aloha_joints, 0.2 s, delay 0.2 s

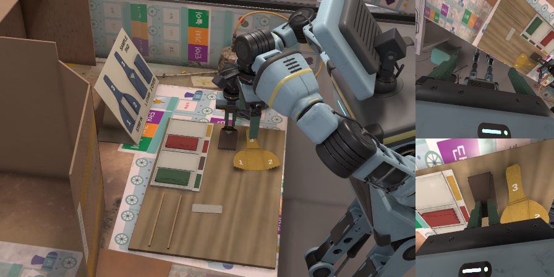R joints 65 85 -75 108 78 -66 130, 350 -487 853, 1 1 -100, -97 25 0, 13. L joints 146 17 -93 77 -54 106 -116, 433 69 1325, 0 0 -100, 0 -100 0, 110. Torso joints 481. Base. Camera 735 1190 2251, -13 -75 -65, -99 16 3
[2.545, 0.293, -1.624, 1.342, -0.943, 1.854, -2.016, 1.00, 1.127, 1.479, -1.303, 1.883, 1.362, -1.155, 2.265, 0.12, 0.481, 0.000, 0.000, 0.000]

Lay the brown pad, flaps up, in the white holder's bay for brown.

[2.543, 0.294, -1.625, 1.343, -0.943, 1.852, -2.016, 1.00, 1.150, 1.374, -1.435, 1.828, 1.281, -1.072, 2.344, 0.12, 0.482, 0.000, 0.000, 0.000]
